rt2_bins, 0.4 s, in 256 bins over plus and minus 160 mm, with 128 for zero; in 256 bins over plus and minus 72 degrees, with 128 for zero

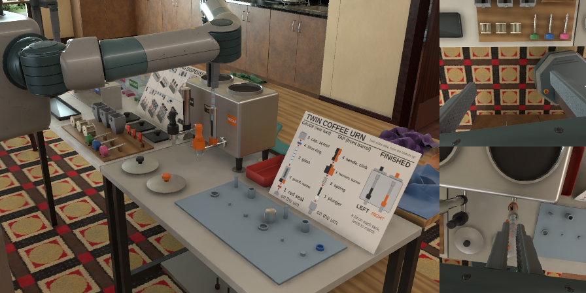R 687 -151 329, 0 0 -100, -14 -99 0, 13. L 420 473 431, 0 0 -100, 0 -100 0, 128. Base. Camera -402 -1267 790, 65 64 -41, 71 -71 1

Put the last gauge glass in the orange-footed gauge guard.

0 128 128 93 128 128 128 254 128 128 128 128 128 128 0 128 128 128
